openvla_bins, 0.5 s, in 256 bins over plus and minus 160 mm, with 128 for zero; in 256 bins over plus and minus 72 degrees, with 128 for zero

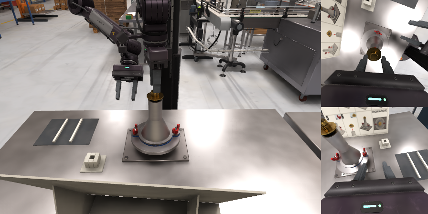R -129 -38 759, -6 95 -30, -100 -4 6, 47. L -16 -66 618, -1 85 53, -21 -52 83, 40. Base. Camera 1296, 0 -84 -54

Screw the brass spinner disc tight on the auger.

129 128 128 128 128 128 109 153 86 150 100 119 142 93 128 128 128
